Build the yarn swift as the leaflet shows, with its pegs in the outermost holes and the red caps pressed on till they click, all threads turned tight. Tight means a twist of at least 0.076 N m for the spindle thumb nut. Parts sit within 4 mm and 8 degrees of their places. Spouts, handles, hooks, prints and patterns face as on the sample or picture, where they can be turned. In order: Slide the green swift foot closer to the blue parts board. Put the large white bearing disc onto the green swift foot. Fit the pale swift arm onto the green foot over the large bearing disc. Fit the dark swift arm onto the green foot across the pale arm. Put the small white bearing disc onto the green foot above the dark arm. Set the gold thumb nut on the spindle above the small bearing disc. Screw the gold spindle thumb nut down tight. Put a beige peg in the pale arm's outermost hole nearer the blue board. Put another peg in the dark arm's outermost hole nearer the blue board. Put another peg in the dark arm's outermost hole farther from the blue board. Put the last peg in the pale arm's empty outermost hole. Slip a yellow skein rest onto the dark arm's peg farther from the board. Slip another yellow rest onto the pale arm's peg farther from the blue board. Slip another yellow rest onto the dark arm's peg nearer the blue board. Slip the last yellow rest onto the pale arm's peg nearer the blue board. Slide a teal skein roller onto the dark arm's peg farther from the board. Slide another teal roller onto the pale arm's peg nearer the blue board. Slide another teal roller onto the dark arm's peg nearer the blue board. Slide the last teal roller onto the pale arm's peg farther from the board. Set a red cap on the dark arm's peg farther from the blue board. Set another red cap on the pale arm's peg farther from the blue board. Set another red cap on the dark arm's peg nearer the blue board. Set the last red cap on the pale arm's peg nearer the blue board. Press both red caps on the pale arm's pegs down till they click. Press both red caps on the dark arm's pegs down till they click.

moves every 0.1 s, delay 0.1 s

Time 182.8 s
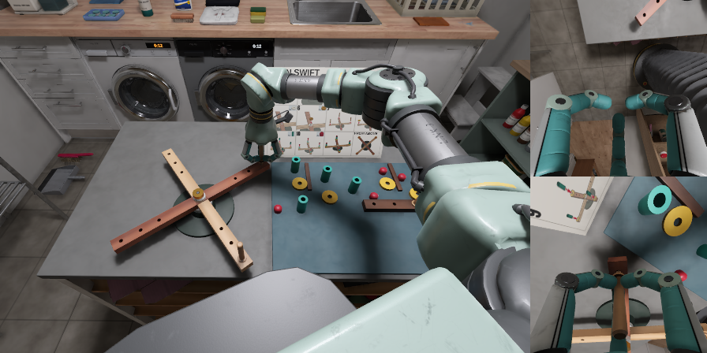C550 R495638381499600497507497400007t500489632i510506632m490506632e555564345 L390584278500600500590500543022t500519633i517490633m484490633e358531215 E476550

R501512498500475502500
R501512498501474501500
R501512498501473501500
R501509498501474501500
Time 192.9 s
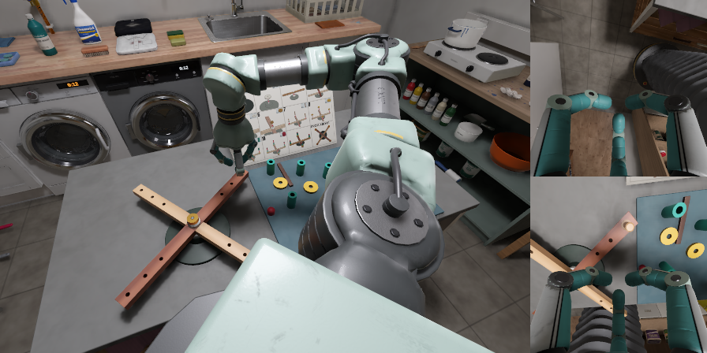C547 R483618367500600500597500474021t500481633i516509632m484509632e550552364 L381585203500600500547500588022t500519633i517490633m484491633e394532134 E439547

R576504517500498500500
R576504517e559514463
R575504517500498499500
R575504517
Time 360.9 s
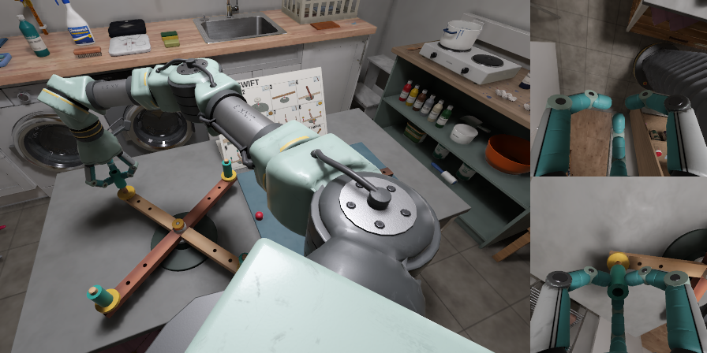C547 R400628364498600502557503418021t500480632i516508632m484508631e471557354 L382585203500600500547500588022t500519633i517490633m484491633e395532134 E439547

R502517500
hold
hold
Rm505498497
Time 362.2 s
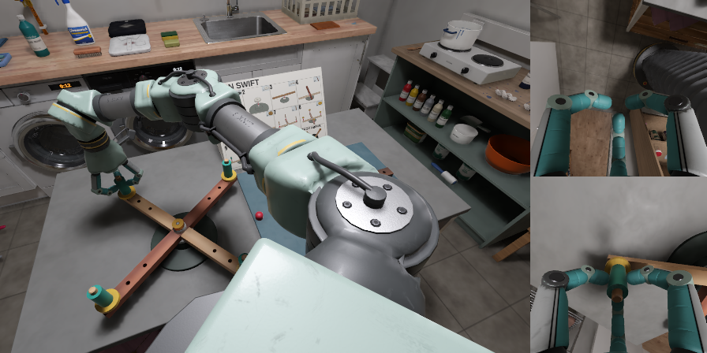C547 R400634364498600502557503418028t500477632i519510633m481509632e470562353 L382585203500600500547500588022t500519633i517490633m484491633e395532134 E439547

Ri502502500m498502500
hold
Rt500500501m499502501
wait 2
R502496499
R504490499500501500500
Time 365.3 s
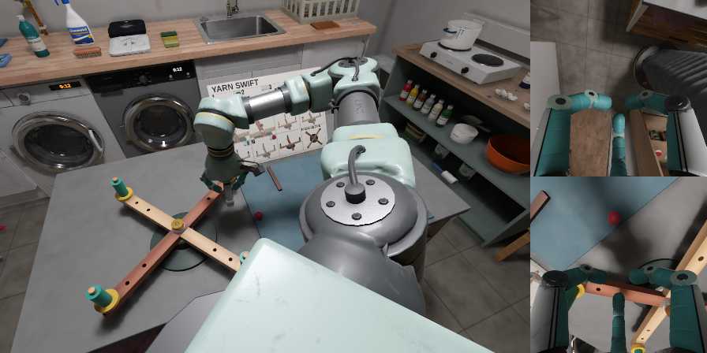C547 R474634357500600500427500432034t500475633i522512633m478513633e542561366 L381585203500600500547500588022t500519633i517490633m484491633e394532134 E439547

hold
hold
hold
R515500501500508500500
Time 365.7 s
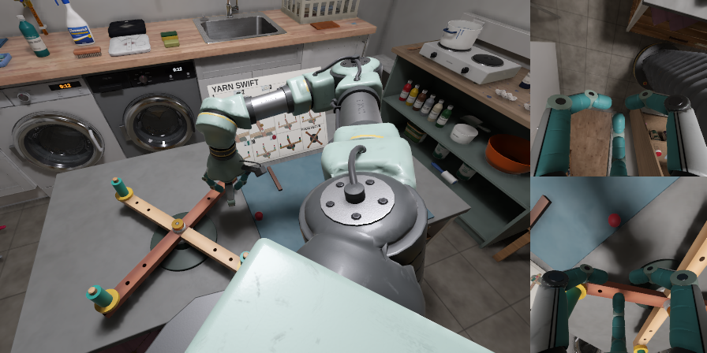C547 R475634357500600500426500433034t500475633i522512633m478513633e544561366 L381585203500600500547500588022t500519633i517490633m484491633e394532134 E439547

R530501503500516500500
R543502505500524500500
R548502506500527500500
R549502507500528500500
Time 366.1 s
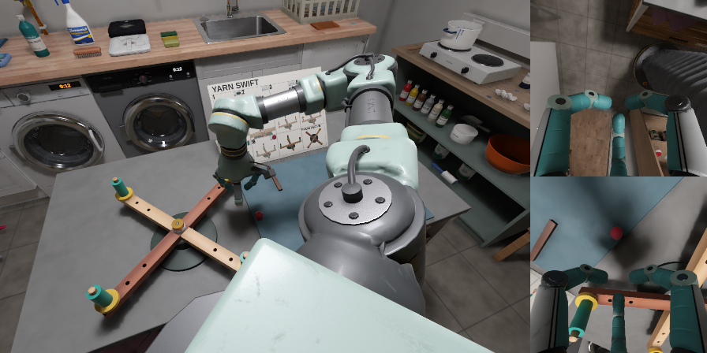C547 R483635358500600500417500445034t500475633i522512633m478513633e549560364 L382585203500600500547500588022t500519633i517490633m484491633e394532134 E439547

R549502508500528500500
R549502509500528500500
R549502510500528500500
R549502512500528500500
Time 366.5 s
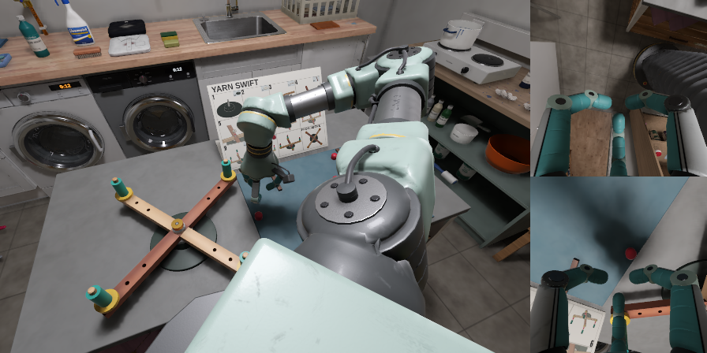C547 R499636362500600500403500475034t500475633i522512633m478513633e565553358 L381585203500600500547500588022t500519633i517490633m484491633e394532134 E439547

R549503513500527500500
R548503514500527500500
R548503514500527500500e529486479
R548502515500528500500e528490478
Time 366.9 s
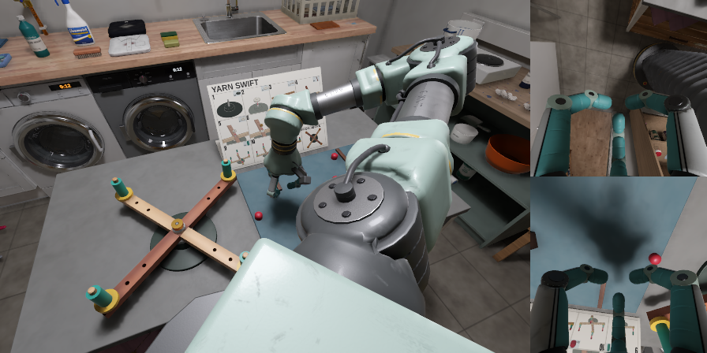C547 R511637365500600500400500499034t500475633i522512633m478513633e572548353 L381585203500600500547500588022t500519633i517490633m484491633e394532134 E439547

R548502516500528500500e525490479
R548502517500528500500e524492479
R548502518500528500500e520492481
R547502519500528500500
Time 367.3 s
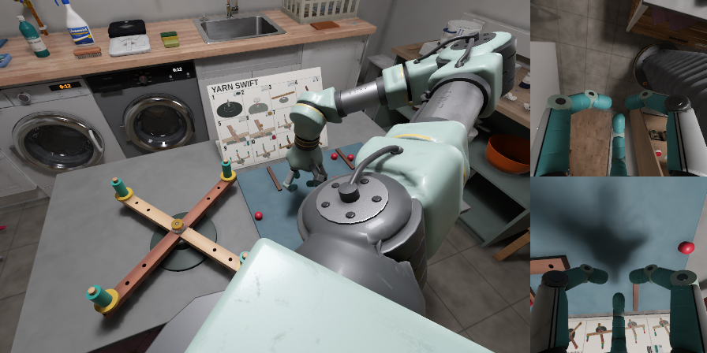C547 R525638370500600500404500528034t500475633i522512633m478513633e581545347 L381585203500600500547500588022t500519633i517490633m484491633e393532134 E439547

R547502520500528500500
R547502521500528500500
R547502522500528500500
R547502523500527500500
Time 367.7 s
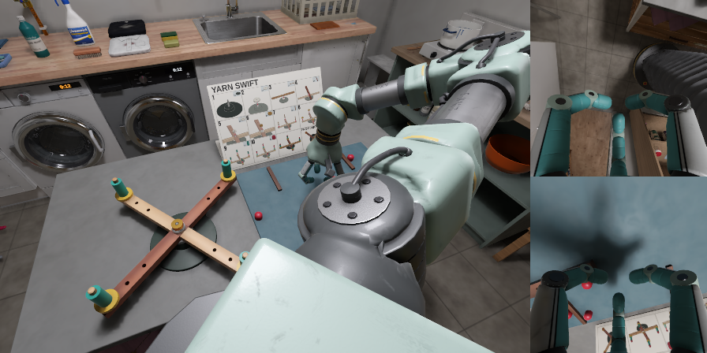C547 R539639377500600500416500555034t500475633i522512633m478513633e586543341 L381585203500600500547500588022t500519633i517490633m484491633e393532134 E439547

R546503523501527500500
R542505522501524500500
R536507519501521500500
R526509514500515500500e502509499
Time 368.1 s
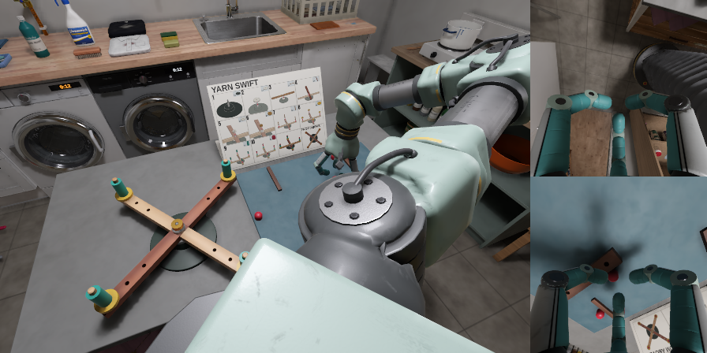C547 R552641384500600500434500575034t500475633i522512633m478513633e589543338 L381585203500600500547500588022t500519633i517490633m484491633e393532134 E439547

R517510509500510499500
R509508504
hold
hold
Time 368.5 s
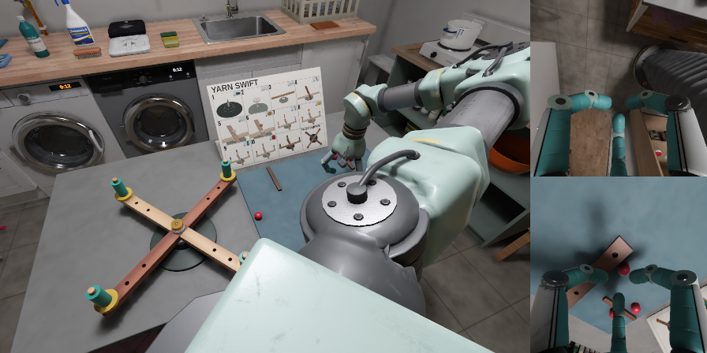C547 R558644387500600500443500582034t500475633i522512633m478513633e589545338 L381585203500600500547500588022t500519633i517490633m484491633e393532134 E439547

hold
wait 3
R498499498
hold
hold
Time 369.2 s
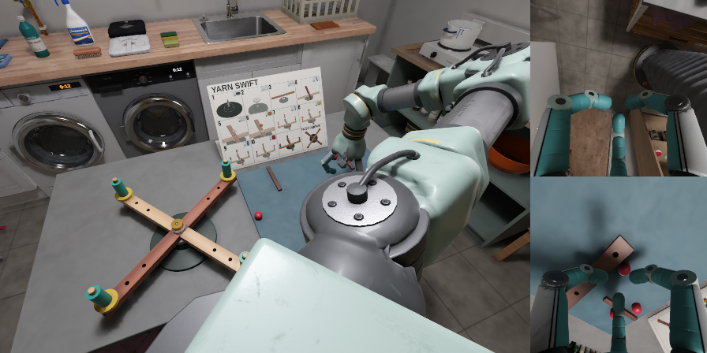C547 R558644387500600500443500582034t500475633i522512633m478513633e589545338 L381585203500600500547500588022t500519633i517490633m484491633e393532134 E439547

hold
hold
Rt500506503i491496503m508495503
Rt500512507
Rt500518498i493496503m507496503
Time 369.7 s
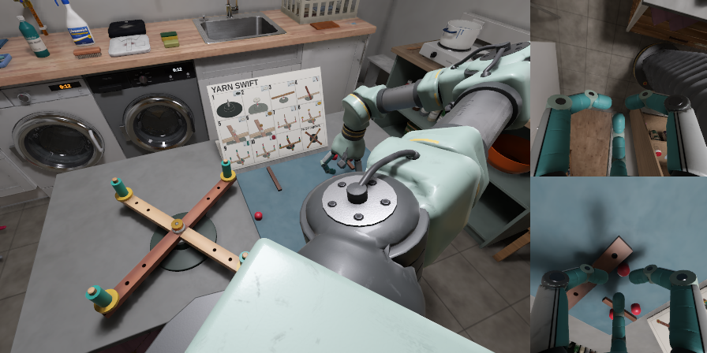C547 R558644387500600500443500582027t500478635i518511635m481511635e589545338 L381585203500600500547500588022t500519633i517490633m484491633e393532134 E439547

Rt500525487i499499504m501499504
Rt500524485i503501505m498501505
Rt500522482i504502505m496502505
Rt500519481i505503505m496503505
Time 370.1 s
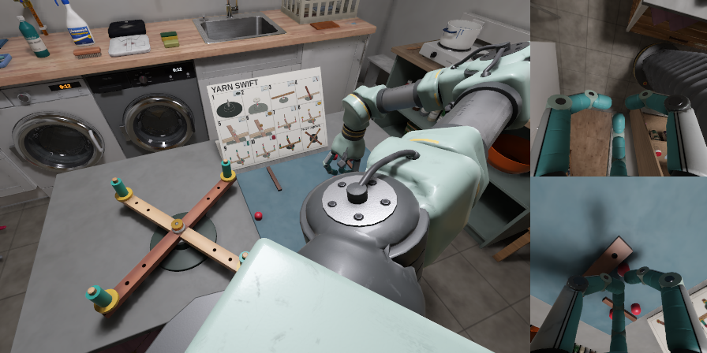C547 R558644387500600500443500582011t500504626i516509639m484509639e589545338 L381585203500600500547500588022t500519633i517490633m484491633e393532134 E439547

Rt500517481i505503505m495503505
Rt500511487i504503504m496503504
hold
Rt500502498i501501501
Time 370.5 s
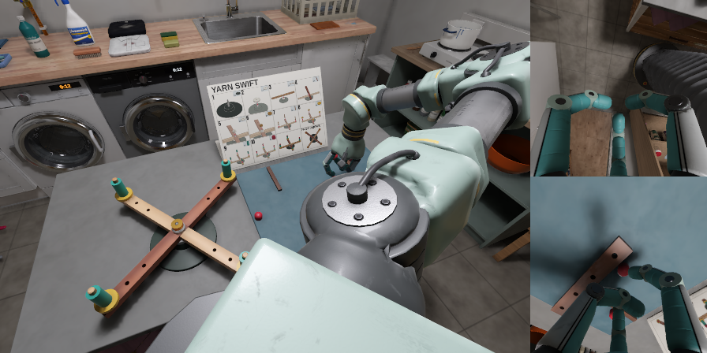C547 R558644387500600500443500582035t500526604i522513645m478513646e589545338 L381585203500600500547500588022t500519633i517490633m484491633e393532134 E439547

Rt500501500
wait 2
R500504498
R500510498
R500517498
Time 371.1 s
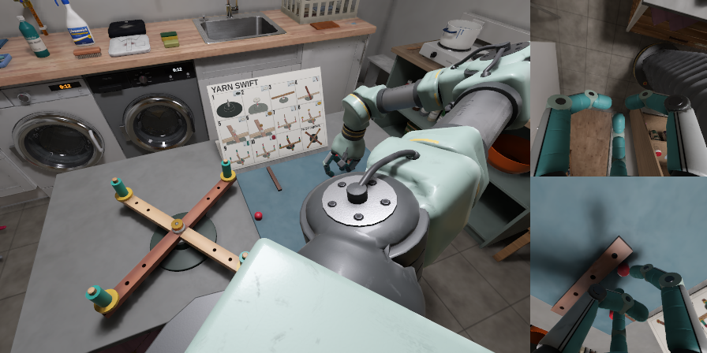C547 R558645387501600500443500582038t500529602i523513646m477514646e589545338 L381585203500600500547500588022t500519633i517490633m484491633e393532134 E439547

R500521499
R500519499
R501515499
R501509499
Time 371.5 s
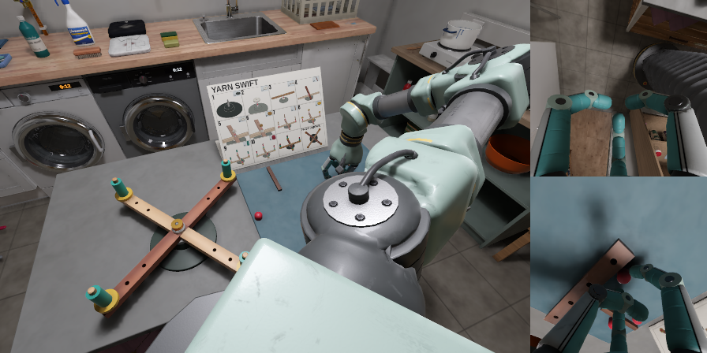C547 R557650387500600500443500582038t500528602i523513646m477514646e587547341 L381585203500600500547500588022t500519633i517490633m484491633e393532134 E439547

hold
hold
hold
hold
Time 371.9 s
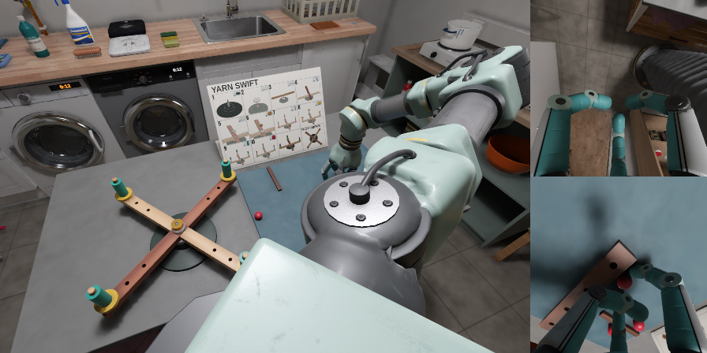C547 R558653387501600500443500582038t500529602i523513646m477514646e586548341 L381585203500600500547500588022t500519633i517490633m484491633e393532134 E439547

Ri497498501m503498501
Ri493495497m507495497
Ri492495497m508495497
Ri492495497m508495497
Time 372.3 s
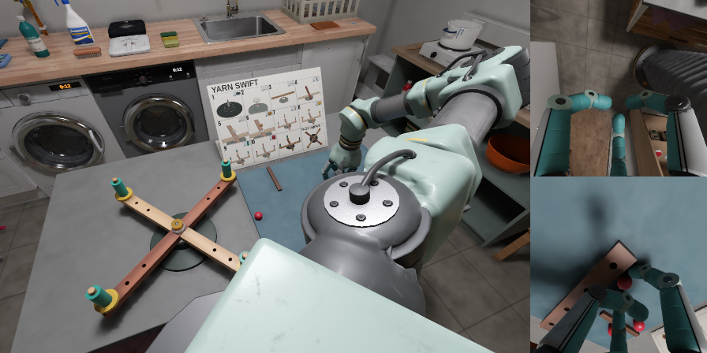C547 R558653387500600500443500582034t500529602i520512646m480512646e586548342 L381585203500600500547500588022t500519633i517490633m484491633e393532134 E439547

Ri492497497m508496497
Ri491498496m508497496
Rm508499496
Ri492499497
